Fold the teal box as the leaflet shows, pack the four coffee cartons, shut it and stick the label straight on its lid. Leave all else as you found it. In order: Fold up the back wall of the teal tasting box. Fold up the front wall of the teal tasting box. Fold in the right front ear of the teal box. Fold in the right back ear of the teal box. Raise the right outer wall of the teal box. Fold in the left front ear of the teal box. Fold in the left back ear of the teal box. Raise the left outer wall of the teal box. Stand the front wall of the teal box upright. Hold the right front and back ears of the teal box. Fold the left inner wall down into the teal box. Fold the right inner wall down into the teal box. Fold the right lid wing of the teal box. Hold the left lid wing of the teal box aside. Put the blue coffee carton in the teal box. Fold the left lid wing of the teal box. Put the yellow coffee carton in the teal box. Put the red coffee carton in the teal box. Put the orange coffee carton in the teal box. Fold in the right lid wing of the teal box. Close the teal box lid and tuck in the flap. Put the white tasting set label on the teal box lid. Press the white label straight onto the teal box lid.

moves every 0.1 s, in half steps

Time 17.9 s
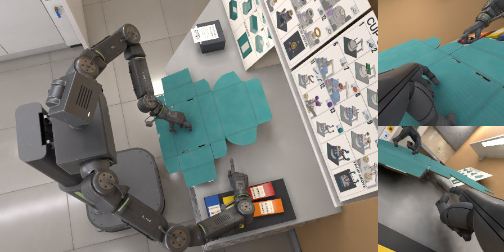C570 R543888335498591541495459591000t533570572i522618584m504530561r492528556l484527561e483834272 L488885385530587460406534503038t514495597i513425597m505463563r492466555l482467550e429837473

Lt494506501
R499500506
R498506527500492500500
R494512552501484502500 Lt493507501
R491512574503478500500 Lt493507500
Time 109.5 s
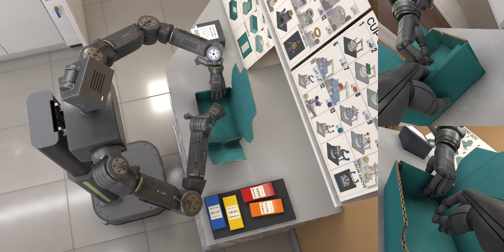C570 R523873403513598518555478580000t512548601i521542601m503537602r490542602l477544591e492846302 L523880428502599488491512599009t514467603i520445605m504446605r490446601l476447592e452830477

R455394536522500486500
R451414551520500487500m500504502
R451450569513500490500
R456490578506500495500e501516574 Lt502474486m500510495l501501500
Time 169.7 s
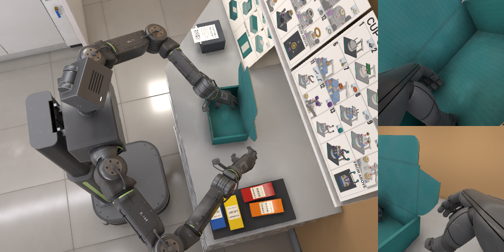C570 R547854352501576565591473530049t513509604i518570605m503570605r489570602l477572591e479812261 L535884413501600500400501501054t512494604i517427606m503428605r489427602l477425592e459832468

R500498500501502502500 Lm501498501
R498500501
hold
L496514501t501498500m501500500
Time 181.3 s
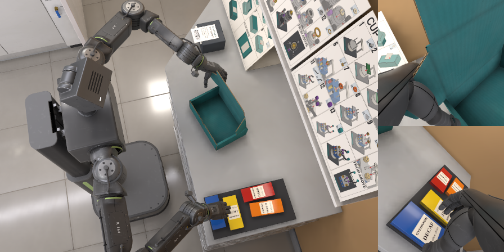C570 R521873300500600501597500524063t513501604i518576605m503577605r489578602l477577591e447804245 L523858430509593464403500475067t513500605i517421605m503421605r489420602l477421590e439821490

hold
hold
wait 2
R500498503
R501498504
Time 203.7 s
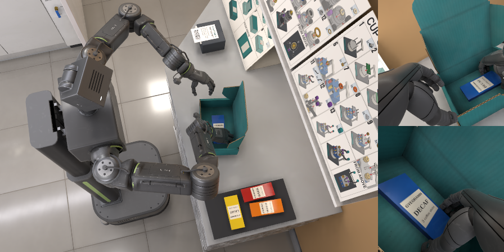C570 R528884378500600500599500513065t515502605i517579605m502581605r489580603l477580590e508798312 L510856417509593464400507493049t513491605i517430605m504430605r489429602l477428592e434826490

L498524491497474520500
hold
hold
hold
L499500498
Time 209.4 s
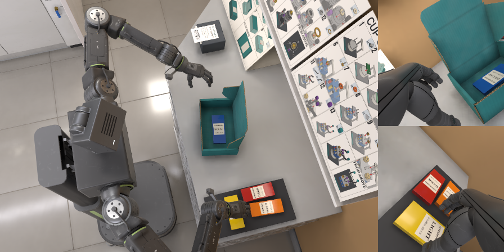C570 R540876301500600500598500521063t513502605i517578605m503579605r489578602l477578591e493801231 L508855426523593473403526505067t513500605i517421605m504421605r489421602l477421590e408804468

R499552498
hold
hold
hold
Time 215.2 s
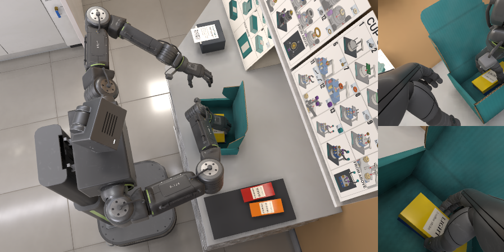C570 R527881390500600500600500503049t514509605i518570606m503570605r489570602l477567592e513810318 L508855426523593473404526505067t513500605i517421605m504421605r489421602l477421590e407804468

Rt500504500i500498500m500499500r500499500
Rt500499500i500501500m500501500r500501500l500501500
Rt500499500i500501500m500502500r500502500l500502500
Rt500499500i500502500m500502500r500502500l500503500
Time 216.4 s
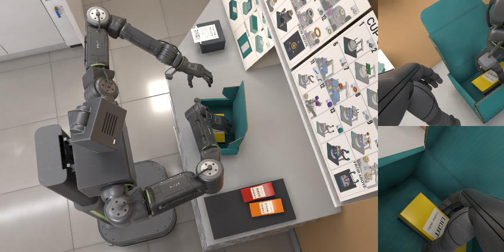C570 R527881390500600500600500503063t513501605i518577606m503577605r489577602l477578591e513810318 L508855426523593473404526505067t513500605i517421605m504421605r489421602l477421590e407804468

R499456496e502460503
R495418494e504420499 Le503498500
R469404476e502388493
R444414452500498500500e500382480
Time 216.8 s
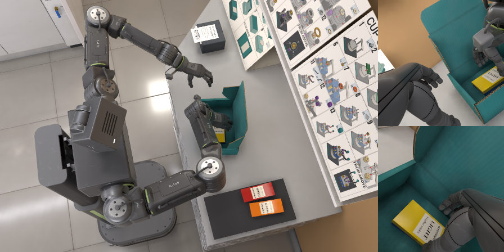C570 R526870389500600500600500503063t513501605i518577606m503577605r489577602l477578591e514799318 L508855426523593473404526505067t513500605i517421605m504421605r489421602l477421590e408803468

R432430429500494500500e493376470
R437446415498488501500e492388459
R457466405498474501500e498416434
R476482401497464502500e507446410
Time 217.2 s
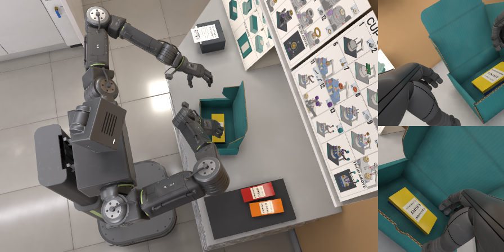C570 R516860376501600501599499510063t513501605i518577606m503577605r489577602l477578591e513780310 L508855426524593473404526505067t513500605i517421605m504421605r489421602l477421590e408804468

R488494397498456501500e512468389
R491496397498454501500e507478382
R491498397498452501500e501482374
R492496399498452501500e490484370
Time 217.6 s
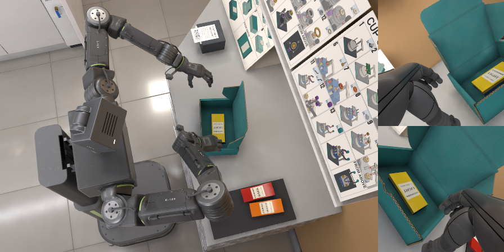C570 R514859359501600500593499537063t513501605i518577606m503577605r489577602l477578591e515775290 L508855426523593473404526505067t513500605i517421605m504421605r489421602l477421590e408804468

R497498402498454501500e484498362
R505498409498454501500e477518352
R523500423500454500500e471538354
R542502436500452500500e465544369
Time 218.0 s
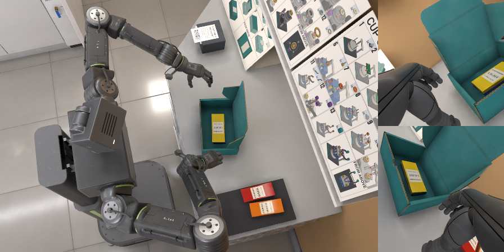C570 R515859343500600500579500562063t513501605i518577606m503577605r489577602l477578591e511777265 L508855426524593473404526505067t513500605i517421605m504421605r489421602l477421590e407804468

R555504444500452500500e461540392
R559504446498452501500e461532412
R559504449500454500500e465522429
R559504449500454500500e471514452
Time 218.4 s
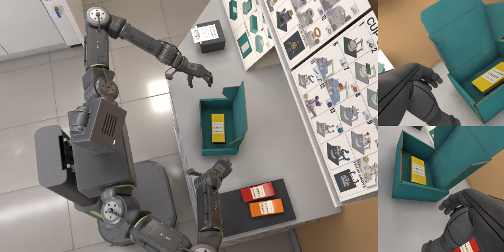C570 R525860334499600499558501582063t513501605i518577606m503577605r489577602l477578591e505783248 L508855426523593473404526505067t513500605i517421605m504421605r489421602l477421590e407804468

R561504447500454500500e477514462
R563502451502452499500e483528468
R566508455500452497500e494544479
R568514461500452497500e504558489
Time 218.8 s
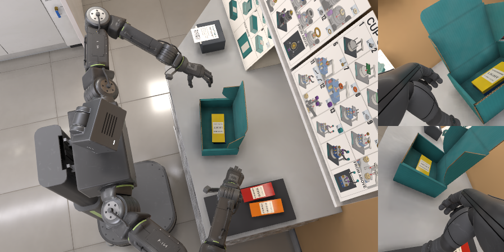C570 R536861325500600499533501594063t513501605i518577606m503577605r489577602l477578591e501787241 L508855426523593473404526505067t513500605i517421605m504421605r489421602l477421590e407804468

R574524472502452499500e521562512
R578530481500452500500e531556532
R580536487500452500500
R583536491502452499500
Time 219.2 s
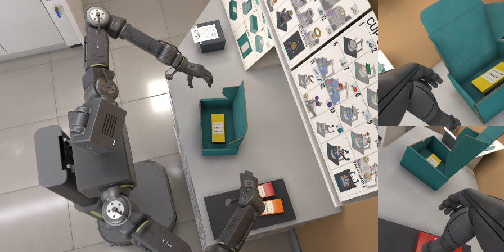C570 R550866321499600499505501600063t513501605i518577606m503577605r489577602l477578591e506797246 L508855426523593473403526505067t513500605i517421605m504421605r489421602l477421590e407804468

R584534489502452499500
R580534490502456499500
R554524492500468497500
R525512496500484497500
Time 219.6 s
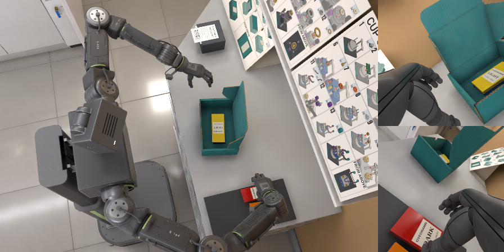C570 R564872320499600500479499598063t513501605i518577606m503577605r489577602l477578591e513807258 L508855426523593473403526505067t513500605i517421605m504421605r489421602l477421590e407804468

hold
hold
hold
hold
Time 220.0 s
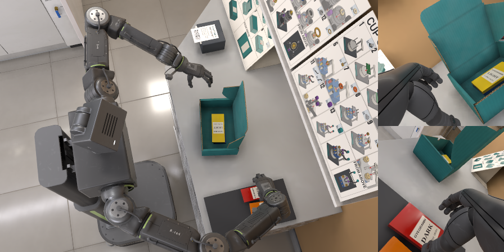C570 R565872319500600500476500597063t513501605i518577606m503577605r489577602l477578591e513807259 L508855426523593473404526505067t513500605i517421605m504421605r489421602l477421590e407804468

hold
hold
R498500501
hold
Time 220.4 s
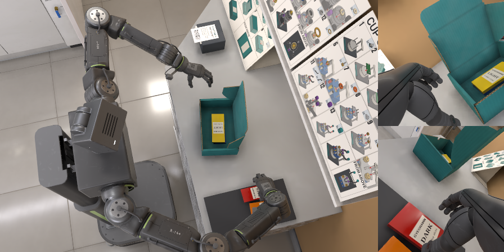C570 R565873320500600500477500597063t513501605i518577606m503577605r489577602l477578591e513807259 L508855426523593473403526505067t513500605i517421605m504421605r489421602l477421590e407804468

hold
hold
R502506473492500499500e501494502
R506512448485500496500e498490494
R507520435481500494500e494488489
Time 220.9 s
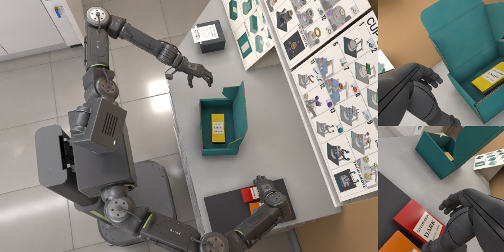C570 R565873318500600498476502597063t513501605i518577606m503577605r489577602l477578591e513806259 L508855426523593473403526505067t513500605i517421605m504421605r489421602l477421590e407804468

R506522441484500495500
R503528460488500497500
R501530482
R499522496
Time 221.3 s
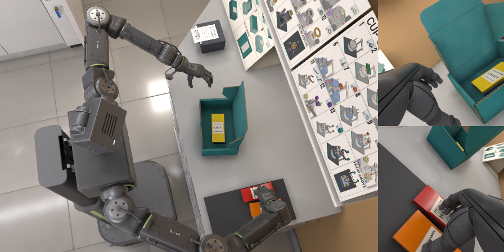C570 R567878308503599488477512597063t513501605i518577606m503577605r489577602l477578591e513807258 L508855426523593473404526505067t513500605i517421605m504421605r489421602l477421590e407803468

R498510501
R496506508
R493506518
R491506524
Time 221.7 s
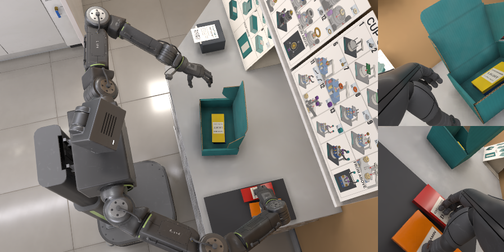C570 R566879309503599489477512597061t513501605i518575606m503575605r489577602l477578591e513807259 L508855426524593473404526505067t513500605i517421605m504421605r489421602l477421590e408803468

R490506527i500504499m500502500
R493506520i500505499
R496504511i500506500m500503501
R497488502i499506500m500504501
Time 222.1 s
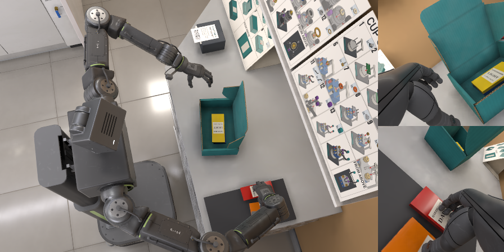C570 R565879313503599489477512597061t513501605i518575605m503575605r489577602l477578591e513807260 L508855426523593473404526505067t513500605i517421605m504421605r489421602l477421590e408803468

R496472505503500500500
R492466533512500503500i500501500
R485472561524500505500i500498500m500499500e508504514
R485484556521500504500
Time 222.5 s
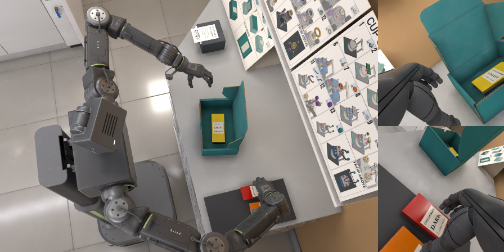C570 R565875318501600495477506597065t513501605i517579605m503578606r489577602l477578591e514807260 L508855426523593473403526505067t513500605i517421605m504421605r489421602l477421590e407803468

R491492532512500503500i500498500
hold
hold
hold
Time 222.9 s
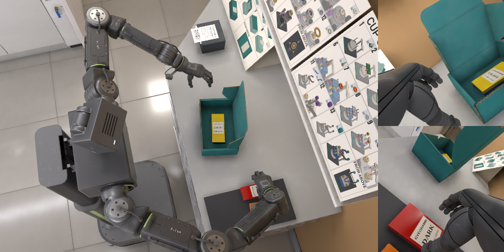C570 R564874322500600500477500597063t513501605i517577605m503577606r489577602l477578591e514807261 L508855426523593473403526505067t513500605i517421605m504421605r489421602l477421590e407804468

hold
R499518496l500501500
R500538493
R500548493
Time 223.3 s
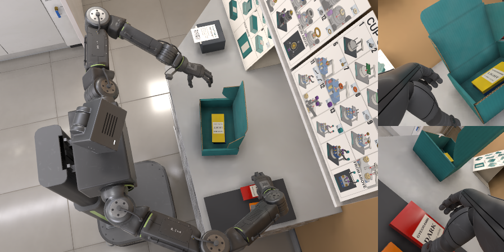C570 R564877322500600500477500597063t513501605i517577605m503577606r489577602l477578591e514809261 L508855426523593473404526505067t513500605i517421605m504421605r489421602l477421590e407804468

R499544496
R497528500
hold
hold
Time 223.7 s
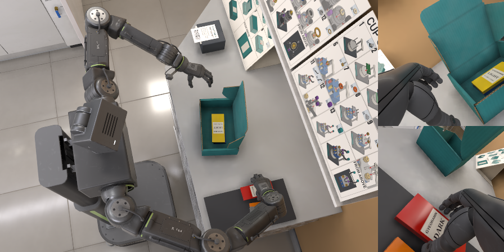C570 R564883322500600500477500597063t513501605i517577605m503577606r489577602l477578591e514812262 L508855426523593473403526505067t513500605i517421605m504421605r489421602l477421590e407804468

hold
R498500497
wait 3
R498498497
hold
hold
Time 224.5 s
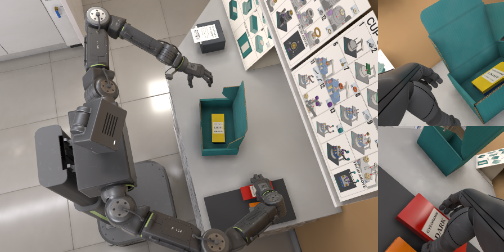C570 R564883321500600500477500597063t513501605i517577605m503577606r489577602l477578591e514812262 L508855426523593473403526505067t513500605i517421605m504421605r489421602l477421590e407804468

hold
Rt499502500i500497500m500498500r500498500l500497501
Rt499507500i500491500m500492500r500492500l500492501
Rt500511500i500488500m500488500r500488500l500489501
Rt500510500i500495500m500490500l500497500
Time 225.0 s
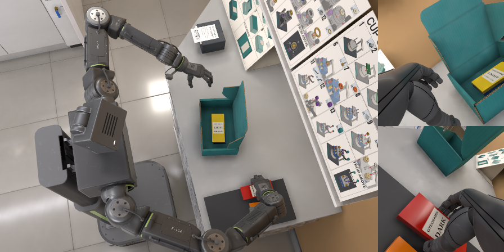C570 R564883321500600500477500597054t512505605i517571605m503572606r489572602l477571593e514812262 L508855426523593473403526505067t513500605i517421605m504421605r489421602l477421590e407804468

Rt500498500i500501500m500498500
Rt500505500i500498500m500500499r501500500l500499499
Rt500512500i500494500m500499499r501499500
Rt500518499i500492500m500497499
Ri500493499
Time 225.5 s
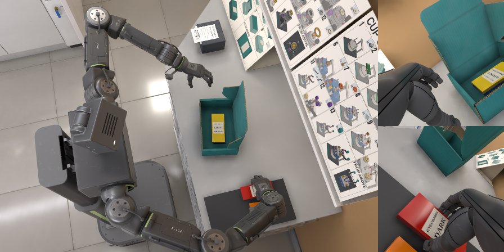C570 R564883321500600500477500597049t513507605i517569606m503569605r490569603l477566592e514812262 L508855426523593473403526505067t513500605i517421605m504421605r489421602l477421590e407804468

Ri500492499m500496499l500499500
R497494500m500495499r500498499
R497462500
R494428499500502500500e497456482
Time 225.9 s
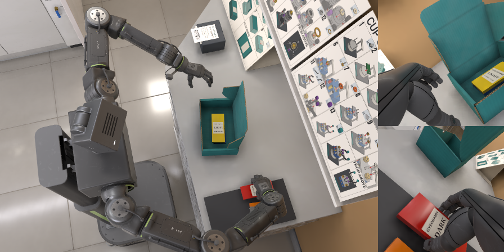C570 R564880321500600500477500597049t513507605i517568605m503569605r490569602l477565592e514811262 L508855426523593473403526505067t513500605i517421605m504421605r489421602l477421590e407804468

R472420499500516500500
R443434500500530500500
R421450501500542500500
R414458502502546499500
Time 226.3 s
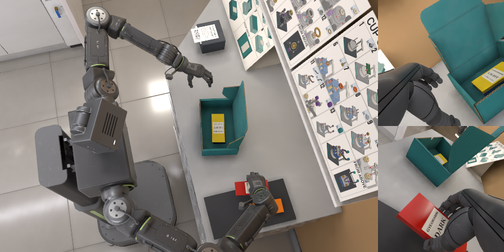C570 R557869321501600499491501600049t513507605i517568605m503569605r489569602l477565592e510801251 L508855426523593473404526505067t513500605i517421605m504421605r489421602l477421590e407804468

R412460503503548500500e456442438
R412462506501548502500e459448448
R415466513501546502500e464462459
R420474523501546502500e475480474
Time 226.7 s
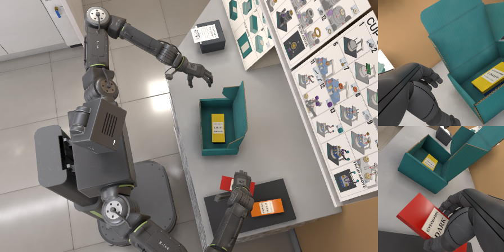C570 R540862323501600499523501597049t513507605i517568605m503569605r489569602l477565592e502792241 L508855426523593473404526505067t513500605i517421605m504421605r489421602l477421590e407804468

R426482535501548502500e490488490
R431488544501548502500
R434492549501548502500t499515498
R437494552503548500500
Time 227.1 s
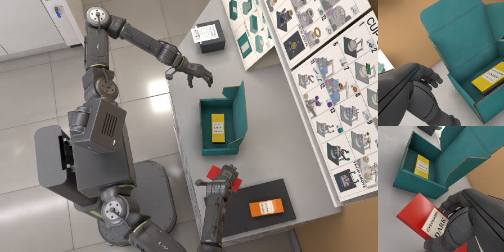C570 R528861330500600499550501587049t513507605i517568605m503569605r489569602l477565592e502791241 L508855426523593473403526505067t513500605i517421605m504421605r489421602l477421590e407804468

R438494551503548500500
R438494551503548500500
R440492550502548499500
R442494553502548499500e551500592
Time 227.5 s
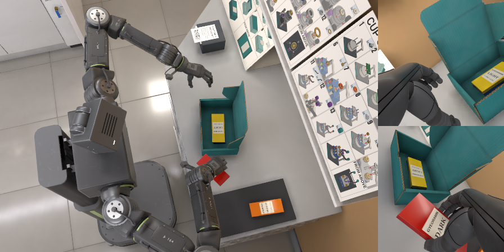C570 R519860338500600499570501571049t512507604i517568605m503569605r489569602l477565592e508794249 L508855426523593473403526505067t513500605i517421605m504421605r489421602l477421590e407804468

R457494562502548499500e553486615
R473496575501548502500e548468641
R492498586500548500500e539458656
R504500592500548500500e522450663
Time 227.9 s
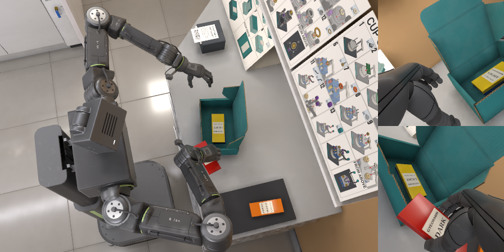C570 R514859351499600500588501548049t512507604i517568605m503569605r489569602l477565592e517790272 L508855426523593473403526505067t513500605i517421605m504421605r489421602l477421590e408804468

R508498594500548500500e505448661
R508498594502548499500e488450658
R508496594500546497500e482472643
R511500594500544497500e480500627
